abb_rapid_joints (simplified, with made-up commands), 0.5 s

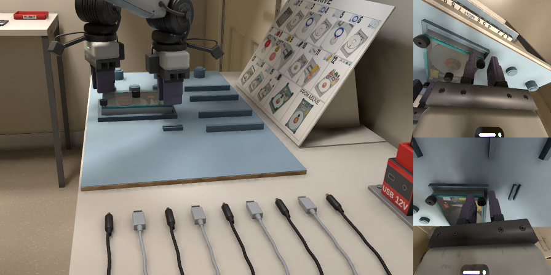R joints -25 2 -49 84 -19 -67 30, 59 20 56, 0 0 -100, 42 -91 0, 26. L joints -4 24 -106 90 -11 -69 -41, -98 83 56, 0 0 -100, -50 87 0, 25. Torso joints 672. Base. Camera 144 -859 347, 0 92 -40, 100 2 3
T_ROB_R: MoveAbsJ [-25.0,1.8,-49.5,84.3,-19.1,-67.1,30.0], v10, fine, tool0;
T_ROB_R: g_MoveTo 25.7;
T_ROB_L: MoveAbsJ [-4.4,23.6,-106.0,90.0,-11.3,-68.7,-40.9], v10, fine, tool0;
T_ROB_L: g_MoveTo 25.5;
Set_torso [671.6];
Set_base [0.0,0.0,0.0];

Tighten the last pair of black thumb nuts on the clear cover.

T_ROB_R: MoveAbsJ [-25.9,3.2,-50.6,91.0,-18.6,-72.2,29.2], v60, fine, tool0;
T_ROB_L: MoveAbsJ [-4.8,25.5,-106.2,96.1,-12.0,-73.1,-41.3], v50, fine, tool0;
Set_base [0.1,-0.1,0.0];
